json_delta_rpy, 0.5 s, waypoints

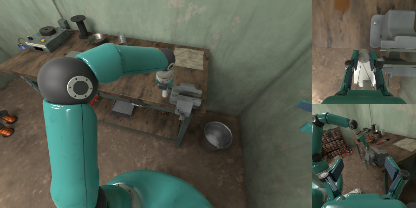R 420 -321 308, 35 93 -7, 91 -36 -19, 96. L 573 90 131, 32 0 -95, 0 -100 0, 27. Camera 131 19 618, 56 15 -81, 26 -97 0

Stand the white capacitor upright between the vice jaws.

{"right": {"position": {"x": 0.2, "y": -0.3, "z": -0.2}}, "left": {"position": {"x": -0.8, "y": -58.9, "z": -2.0}, "grip": 0.22}}
